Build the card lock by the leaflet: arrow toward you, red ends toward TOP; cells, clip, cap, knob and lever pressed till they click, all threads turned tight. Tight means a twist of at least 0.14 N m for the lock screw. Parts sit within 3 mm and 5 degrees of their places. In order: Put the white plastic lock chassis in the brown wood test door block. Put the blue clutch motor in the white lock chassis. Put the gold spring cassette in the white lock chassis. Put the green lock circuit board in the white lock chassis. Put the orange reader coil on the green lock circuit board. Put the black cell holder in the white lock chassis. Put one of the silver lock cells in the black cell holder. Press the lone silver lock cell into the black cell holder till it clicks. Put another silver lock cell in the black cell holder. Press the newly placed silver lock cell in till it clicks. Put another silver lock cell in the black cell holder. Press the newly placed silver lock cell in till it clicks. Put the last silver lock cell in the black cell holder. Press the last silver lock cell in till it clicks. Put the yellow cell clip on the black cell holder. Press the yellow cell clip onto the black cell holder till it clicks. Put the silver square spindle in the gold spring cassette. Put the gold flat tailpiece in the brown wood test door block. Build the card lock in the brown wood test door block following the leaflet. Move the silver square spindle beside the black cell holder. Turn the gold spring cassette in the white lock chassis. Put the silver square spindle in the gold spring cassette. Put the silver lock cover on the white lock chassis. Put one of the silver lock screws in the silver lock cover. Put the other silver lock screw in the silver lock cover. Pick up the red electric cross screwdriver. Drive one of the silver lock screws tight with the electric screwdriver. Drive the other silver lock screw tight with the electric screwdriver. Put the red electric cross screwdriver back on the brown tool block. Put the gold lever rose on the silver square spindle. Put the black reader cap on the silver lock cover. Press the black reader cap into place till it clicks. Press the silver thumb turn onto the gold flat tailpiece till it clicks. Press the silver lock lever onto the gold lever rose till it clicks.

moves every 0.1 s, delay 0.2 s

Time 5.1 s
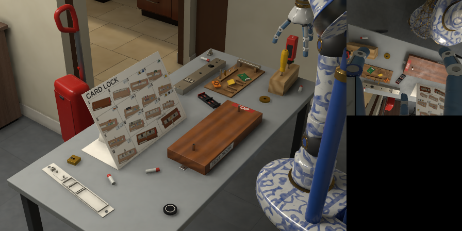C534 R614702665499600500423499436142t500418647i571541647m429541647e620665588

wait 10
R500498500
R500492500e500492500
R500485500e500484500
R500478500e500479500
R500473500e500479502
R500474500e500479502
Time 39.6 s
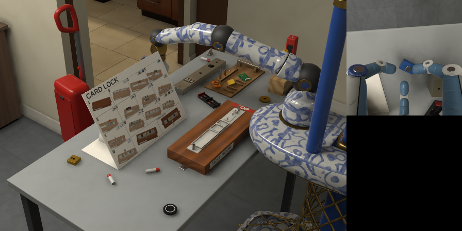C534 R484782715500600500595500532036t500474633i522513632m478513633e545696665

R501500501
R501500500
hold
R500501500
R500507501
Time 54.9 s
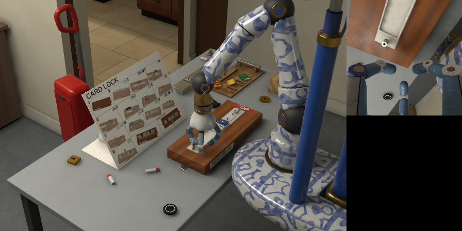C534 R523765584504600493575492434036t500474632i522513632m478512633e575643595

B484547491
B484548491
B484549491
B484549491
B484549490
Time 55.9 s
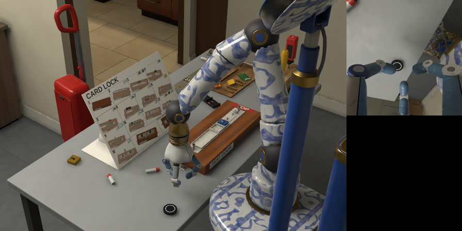C534 R501765539504600493570492429036t500474632i522513632m478512633e554643549

B484548491
B484548491
B484547491
B484546491
B485545491
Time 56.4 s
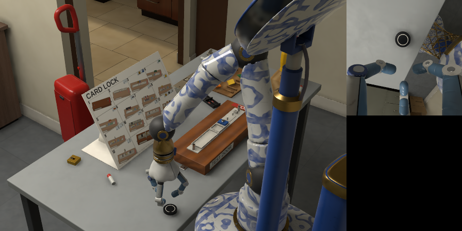C534 R490765521503600493568492427036t500474632i522513632m478512633e543643527

B485544492
B485544492
B486543492
B487541492
B487539492
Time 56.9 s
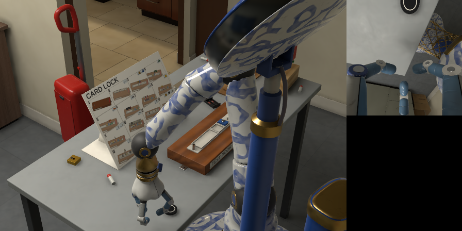C534 R479765502503600493566492425036t500474632i522513632m478512633e532643506

B487539493
B488537493
B488536493
B488533494
B489531494
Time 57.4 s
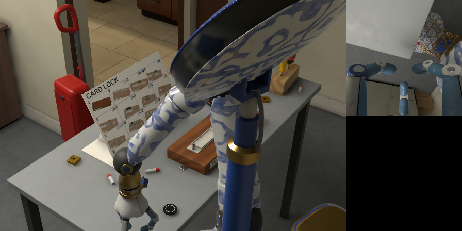C534 R469765486503600493564492423036t500474632i522513632m478512633e522643489

B490530494
B491528495
B491526495
B492524495
B492522496
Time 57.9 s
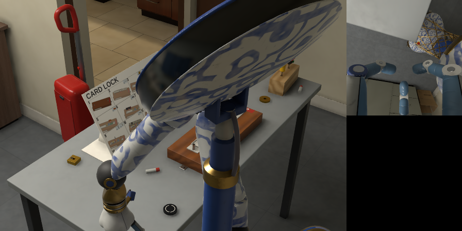C534 R461765474503600492562492422036t500474632i522513632m478512633e514643476

B493521496
B494518496
B495516497
B495513498
B496511498
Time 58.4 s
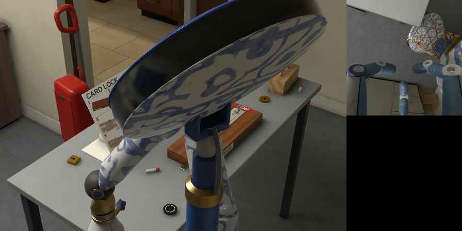C534 R455765466503600492561492421036t500474632i522513632m478512633e509643468

B497509498
B498507499
B498505499
hold
B500502497
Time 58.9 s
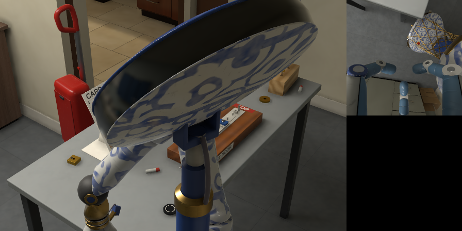C534 R452765462503600492561492421036t500474632i522513632m478512633e507643464

B501506492
B502512483
B503517474
B504522466
B504527458
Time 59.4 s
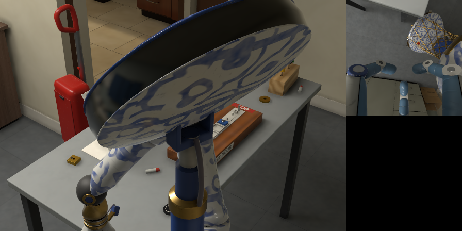C534 R451765463502600492558492419036t500474632i522513632m478512633e505643463

B505533450
B507537443
B508541438
B509545432
B509548427
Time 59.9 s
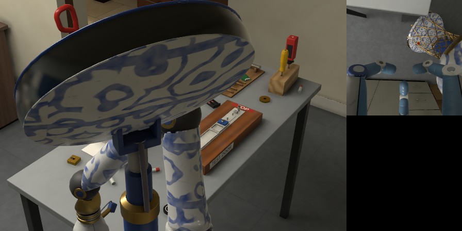C534 R444765469501600492541492409036t500474632i522513632m478512633e497643459

B510551422
B511553419
B512556415
B512557413
B512557413
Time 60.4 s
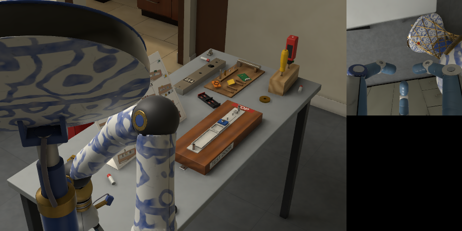C534 R437765479499600492517492402036t500474632i522513632m478512633e485643456

B512557413
B511556414
B511555416
B511554417
B511551421
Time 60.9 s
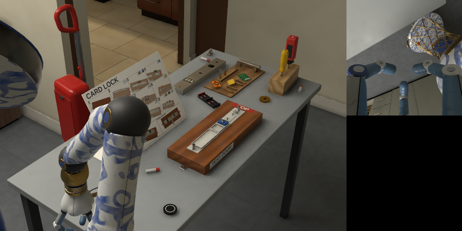C534 R432765494496600493486492401036t500474632i522513632m478512633e470643457

B510549425
B509547429
B508542436
B507538441
B506534449
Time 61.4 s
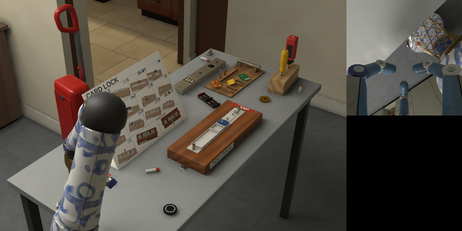C534 R432765508495600494460492409036t500474632i522513632m478512633e459643462

B505529457
B504524463
B503519471
B502513480
B501507489
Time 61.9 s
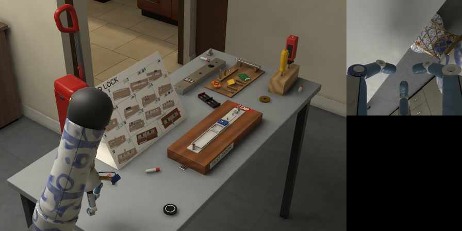C534 R434765516494600495445492417036t500474632i522513632m478512633e453643465

hold
hold
hold
R497502511500503500500t500495500i504503500m496503500
R493504523500507500500t500493500i505503500m495504500
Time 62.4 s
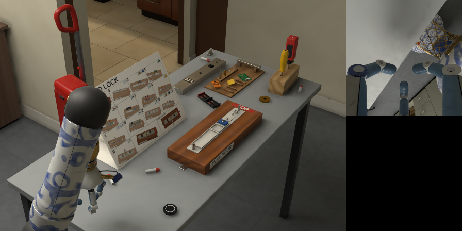C534 R434765517494600495443492418036t500474632i522513632m478512633e453643466

R488506535501513499500
R486507542501518499500
R484508547501523499500
R484509549502526499500m499500500
R483509550502529498500
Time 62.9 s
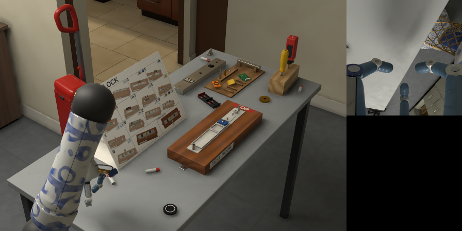C534 R429767532494600496427493432048t500468632i527516633m473516633e454650482

R483508550502531498500
R484508550501532498500
R484508550501532498500
R483509551501532498500
R483509550502531498500
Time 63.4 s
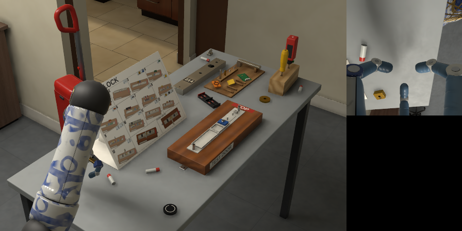C534 R421772558496600499402496479048t500468632i527516633m472516633e445660501

R484509550501529499500
R484509550501527499500
R485510548501523499500
R486510543501519499500
R490511532501513499500
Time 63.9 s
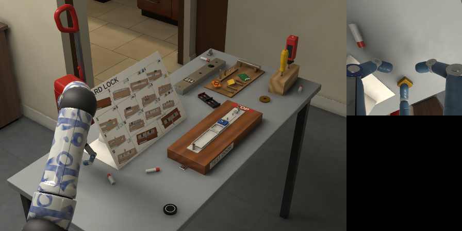C534 R413778584499600499405499530048t500468632i527516633m472516633e433678518

R493512522501507500500
R496508511
R499503504501501500500
hold
hold
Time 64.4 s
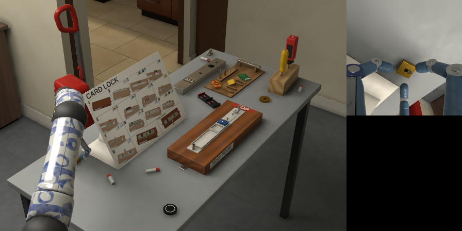C534 R409783597500600499410500544048t500468632i527516633m472516633e427690524

hold
hold
R502506500
R503513501
R503517501
R501514500
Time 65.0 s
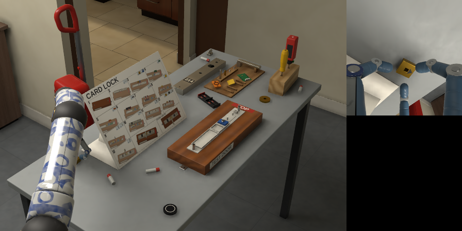C534 R410784597500600500411500545048t500468632i527516633m472516633e428691524

R500508500
hold
hold
Rt500503500i498499500m503499500
Rt500505500i496498500m505498500
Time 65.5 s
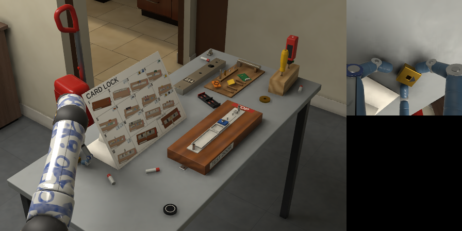C534 R410789597500600500411500545048t500468632i527516633m472516633e428693525

hold
Ri496498500m504497500
R500500499t500505500i500500499m499500500
Rt500505501i500501500
Ri500501500
Rt500503500
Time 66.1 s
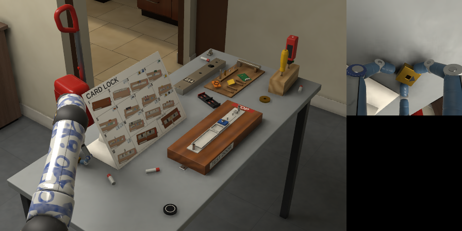C534 R410789597500600500411500545040t500474632i525514633m475514633e428693525

Rt500503500
hold
Rt500502500
Rt500502500
Rt500502500
hold
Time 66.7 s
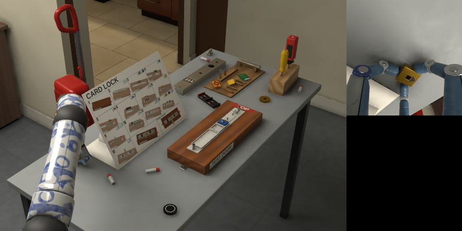C534 R410789597500600500411500545036t500481633i525515633m474515633e428693525

Rt500502500
Rt500502500
hold
Rt500502500
hold
Rt500502500
Rt500498499i499499499m502500499
Rt500500498i496497498m505498498
Rt500502497i493495496m508496496
Rt500504497i491495496m509495496
hold
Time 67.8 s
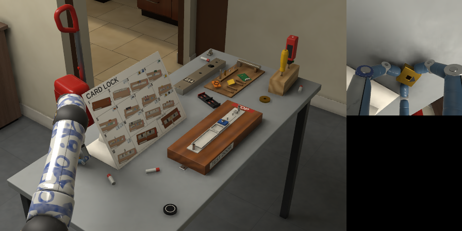C534 R410790597500600500411500545032t500484631i524513632m476514632e428693525

R500499500
R500497500
R500492500t500503499
R500488500
R501486499
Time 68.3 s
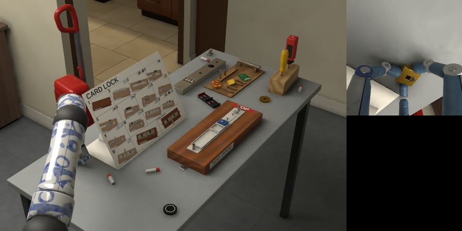C534 R410789597500600500411500545031t500484631i524512632m475513632e428692525

R500486500m509498496
R500490500i491498496
hold
Rt500502499
hold
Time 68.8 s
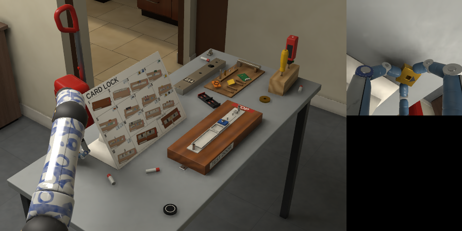C534 R410783597500600500411500545031t500485631i524512632m476513632e428690524

R499500499
R494501495501500501500
R488503491
R483505487501501502500
R481507486501501503500
R484507488
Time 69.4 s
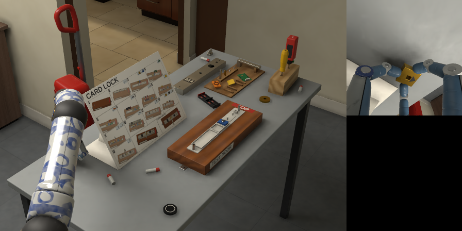C534 R407784594499600501411499545031t500485631i524512632m476513632e427687522

R489507491501500502500
R494509495
R499509498t500501499i493499497m507498497
R500506500t500501500i497500499m503499499
Rt500499500i501500500m499500500
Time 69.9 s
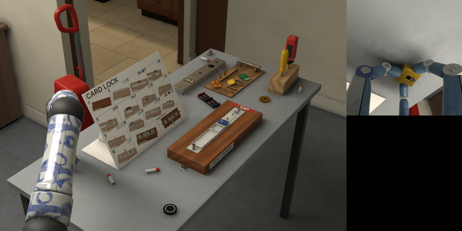C534 R400789590496600502411495546031t500485631i524512632m476513632e427685522

Rt500498500i501501500m499501500
Rt500498500i502501500m498501500
Rt500497500i502501500m498502500
Rt500492501i505503503m495503504
Rt500487502i505504504m495504505
Ri502503501m498502502
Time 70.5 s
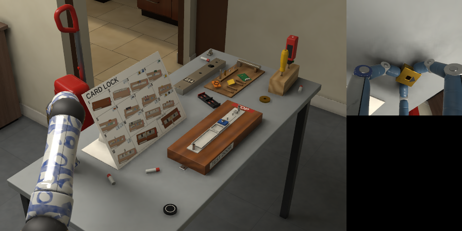C534 R400790590496600502411495546037t500482631i526513632m473514633e427686522

Rt500493500i499501498m501500498
Rt500497500m502499496
Rt500498500m502499497
Rm501500499
hold
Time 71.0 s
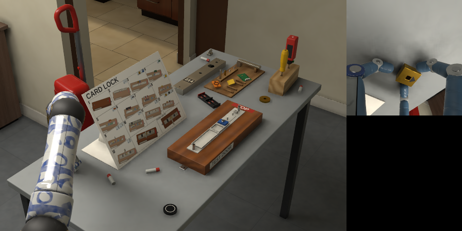C534 R400790590496600502411495546049t500468633i528516633m472516633e427686522

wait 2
R500488500
R500479500500498500500
R500482500500486499500
R500491501499474499500t500500501i499499500
R499497502499468499500t500501500i499500500
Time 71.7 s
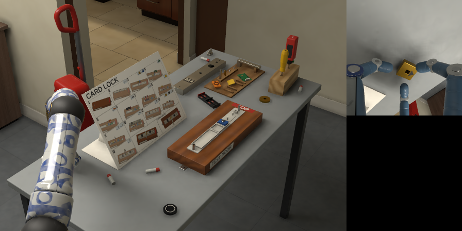C534 R400784590496600502408495539049t500468633i528516633m472516633e427683521

R500497502500467499500
R500498501500466498500
R500498501500467498500
R499498501500467499500
R499497501500467499500
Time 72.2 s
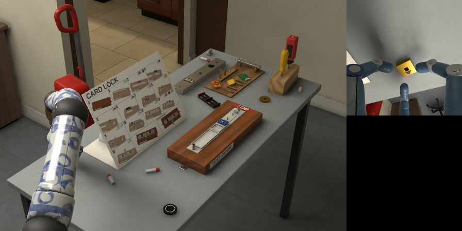C534 R400783591498600499402498480048t500469633i527516633m472516633e429686522

R499498501500467499500
R499498502501467499500
R500498502501466499500
R499498502501468499500
R499501502501473499500
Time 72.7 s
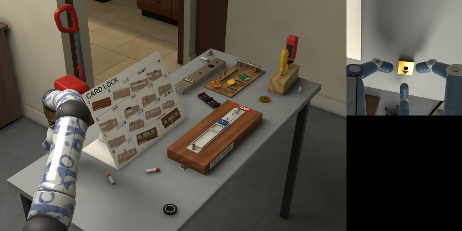C534 R400781592499600500430499428048t500469633i527516633m472516633e431688523

R499504502500480500500
R499504501500489500500
hold
hold
hold
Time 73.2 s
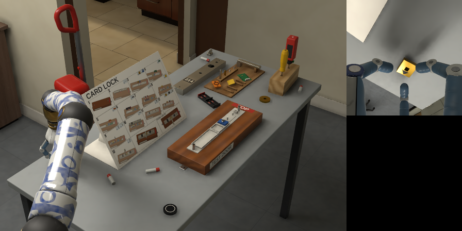C534 R399783592500600500455500411048t500469633i527516633m472516633e431690524

R501507501
R501514501500501500500
R500516500
R500514499
R500508499
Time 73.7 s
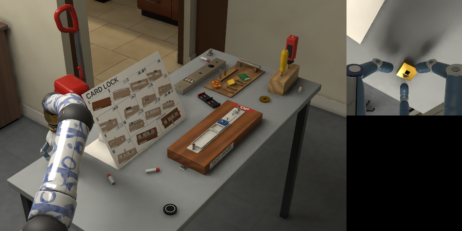C534 R400787593500600500454500411048t500469633i527516633m472516633e431693524

hold
hold
Rt500501500i498498500m502498500
Rt500504500i496497500m504497500
Ri496497500
Ri496497500m505498500
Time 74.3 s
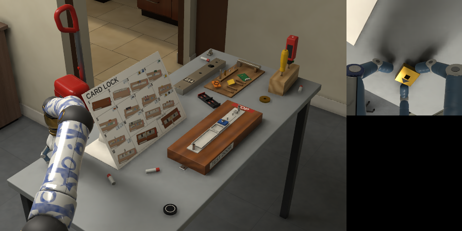C534 R399789592500600500454500411044t500470633i526515633m473515633e431694525

Rt500505500i500500499m500500499
Rt500506500i500501500
hold
Rt500503500
R500500500t500502500
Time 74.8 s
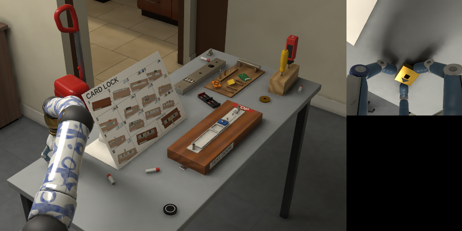C534 R400789592500600500454500411038t500478633i525514633m474514633e431694525

Rt500502500
Rt500502500m500501500
Rt500502500
Rt500502500
Rt500502500
hold
Rt500502500
Rt500498499i498498499m502499499
Rt500500498i494497497m505497498
Rt500503496i491495495m508495496
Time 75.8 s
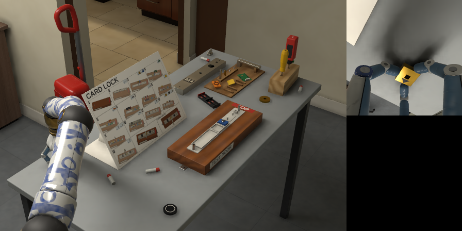C534 R400789592500600500454500411035t500482633i525514633m474515632e431694525

Rt500504497m508495496
Rm508497496
R500499500t500503499
R500497500
R500492500
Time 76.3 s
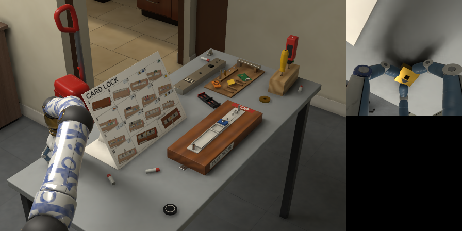C534 R399789592500600500454500411033t500482631i523512632m475513632e431694525

R500488500i492497496
R500486500t500502499
R500486499m509497496
R500491499
R500496500i491498496
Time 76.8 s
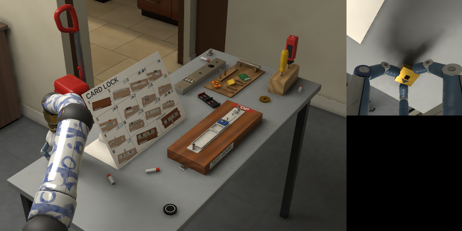C534 R400784592500600500454500411032t500483631i523512632m475513632e431691524

hold
hold
R508497489500502500500
R517495478500503500500e521479489
R526492467500506500500
